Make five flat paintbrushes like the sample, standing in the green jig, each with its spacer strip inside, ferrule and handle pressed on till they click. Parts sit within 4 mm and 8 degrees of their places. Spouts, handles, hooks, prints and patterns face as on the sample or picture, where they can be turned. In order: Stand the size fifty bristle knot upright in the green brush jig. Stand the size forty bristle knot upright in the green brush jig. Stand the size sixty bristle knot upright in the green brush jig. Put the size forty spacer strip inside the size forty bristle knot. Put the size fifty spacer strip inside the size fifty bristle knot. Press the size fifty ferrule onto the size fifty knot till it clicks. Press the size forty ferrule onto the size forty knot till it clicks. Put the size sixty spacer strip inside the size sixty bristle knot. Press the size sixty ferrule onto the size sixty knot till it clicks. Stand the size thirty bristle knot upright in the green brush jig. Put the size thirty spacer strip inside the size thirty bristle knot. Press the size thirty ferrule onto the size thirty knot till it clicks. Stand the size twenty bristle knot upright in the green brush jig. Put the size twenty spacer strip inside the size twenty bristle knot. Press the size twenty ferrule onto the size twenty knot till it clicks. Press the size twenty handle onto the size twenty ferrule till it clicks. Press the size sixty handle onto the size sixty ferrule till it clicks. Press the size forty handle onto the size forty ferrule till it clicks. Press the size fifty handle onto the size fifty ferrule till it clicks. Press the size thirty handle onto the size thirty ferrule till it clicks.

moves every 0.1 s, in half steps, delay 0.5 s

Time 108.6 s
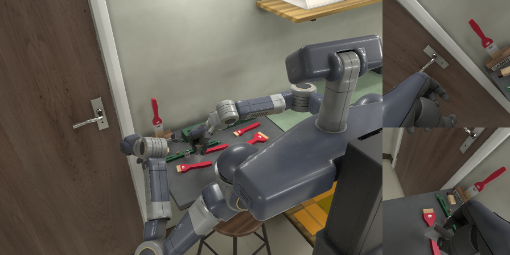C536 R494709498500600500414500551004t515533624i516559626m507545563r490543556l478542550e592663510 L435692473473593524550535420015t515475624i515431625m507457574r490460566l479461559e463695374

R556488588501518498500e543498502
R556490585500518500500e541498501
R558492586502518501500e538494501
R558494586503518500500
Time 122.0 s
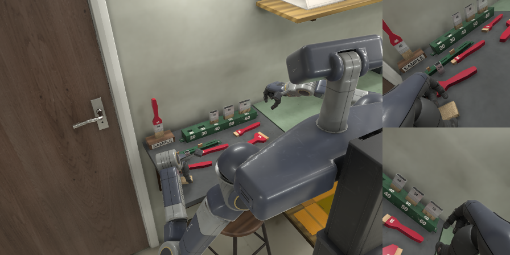C536 R570696552486596526451470582016t515525624i515568625m506544574r490540566l479539560e664669494 L480727482527596505515501401025t515481624i515425625m507457570r490459562l478460556e475710382

L491514498r500501501
L501508498r500501501l500501501
L501502498500500500500
hold
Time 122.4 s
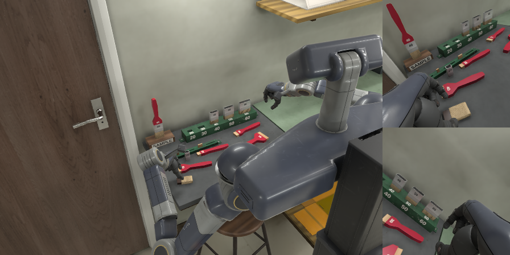C536 R569696552486596526451470582016t515525624i515568625m506544574r490540566l479539560e664669494 L472723481541591506515500401025t515481624i515425625m507457574r490459564l478460557e471707383

hold
L500504497
L500510497
L500516497
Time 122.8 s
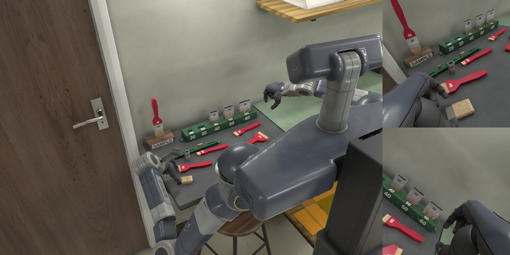C536 R570696552486596526451470582016t515525624i515568625m506544574r490540566l479539560e664669494 L470725481543590507515500401025t515481624i515425625m507457574r490460566l479461559e472708382

L500522497
L500524497
L501522498t500496500i500504500
L501514498t500495500
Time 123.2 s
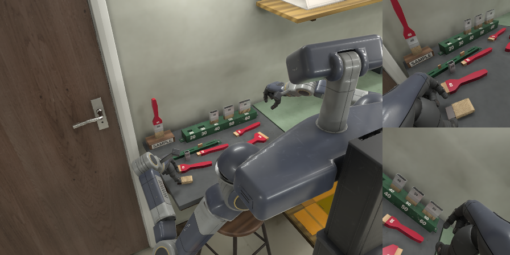C536 R569696552486596526451470582016t515525624i515568625m506544574r490540566l479539560e664669494 L470726481543590507515500401025t515481624i515425625m507457574r490460566l478461559e472708382

L500508497i500504500
L500504497t500496500i500504500
Lt500497500i500504500
Lt500496500i500504500
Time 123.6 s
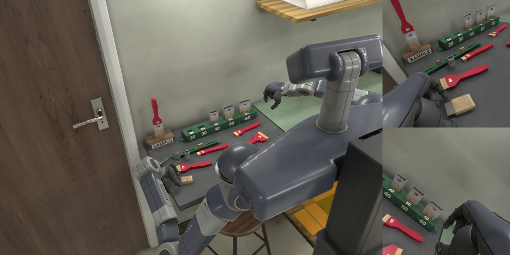C536 R569696552486596526451470582016t515525624i515568625m506544574r490540566l479539560e664669494 L470731481543590507515500401025t515481624i515425625m507457574r490460566l478461559e474710382

Lt500496500i500504500
Lt500496500i500504500
Lt500499500i500501500
L501498498t500494498i501506498m499500499r500500499l501499499
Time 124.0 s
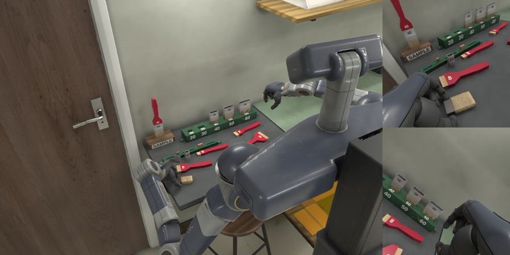C536 R570696552486596526451470582016t515525624i515568625m506544574r490540566l479539560e664669494 L469733480543590507515500401017t515476624i515431625m507457574r490460566l478461559e476710382

L501490498t501489497i502511497m500500497r500500497l501500497
L501480498t501489497l501500497
L503466503503502503500t500494499i500506499m500500497r500500497l501500497
L506454508505506507500t500495499i500504499m500500497r500500497l500500498
L511452518508510515500i500505499m500500497r500500497l500500498e470476511
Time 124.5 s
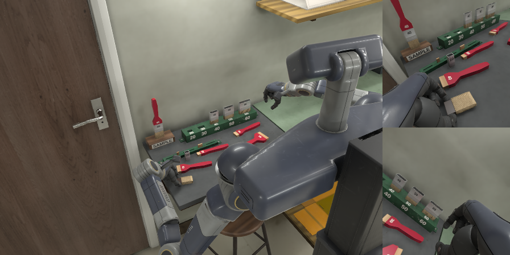C536 R570696552486596526451470582016t515525624i515568625m506544574r490540566l479539560e664669494 L469733480543590507515500401013t515474625i515434626m507457574r490460566l478461559e476710382

L513456527511514520500m500500497l500499498
L517460533513518525500m500500497r500499498
L518464537515518526500
L519468540516518527500
